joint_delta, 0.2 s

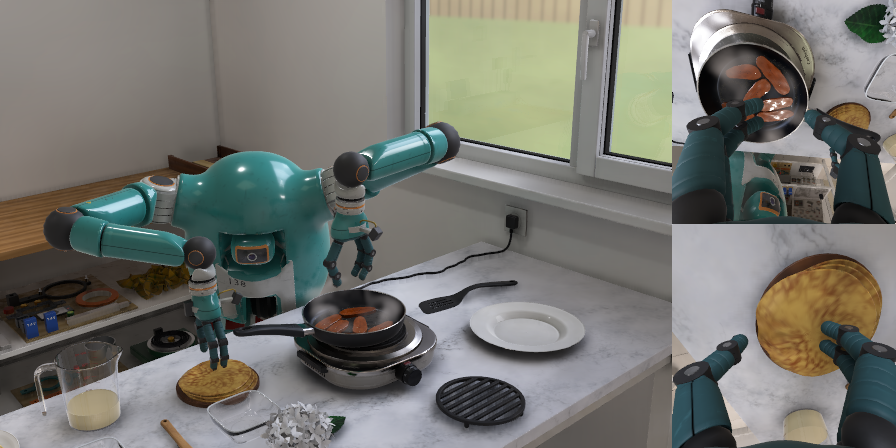R joints 111 57 -82 118 -92 78 -120, 441 -83 835, 5 3 -100, 90 44 6, 81, tips 0 -50 145, 12 48 147, -12 49 146. L joints 147 79 -104 104 -58 88 1, 470 225 1020, -5 -5 -100, 66 -75 0, 45, tips 0 32 145, 12 -30 146, -12 -30 146. Torso joints 388. Base. Camera 2012 161 1662, -95 3 -32, 4 100 -3

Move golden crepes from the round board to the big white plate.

R500495501490501501495528t500486500i500515500m500515500 L500500500500500500500501t500500500i500500500m500501500
